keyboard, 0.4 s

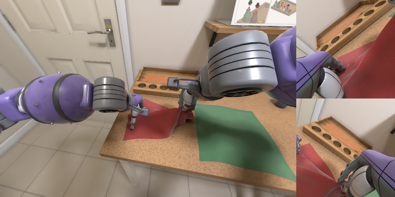R 124 261 242, 0 100 0, 16 0 99, 0, tips 16 46 121, 26 55 125, 4 56 124, -12 51 122. L -46 347 278, 0 100 1, -25 1 -97, 96, tips 15 12 122, 21 -104 125, 4 -108 125, -12 -107 122. Base. Head 8 42. Camera 361, 0 67 74, 100 0 0

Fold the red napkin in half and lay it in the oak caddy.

L> r2 thumb 0 0 1 middle 0 2 1
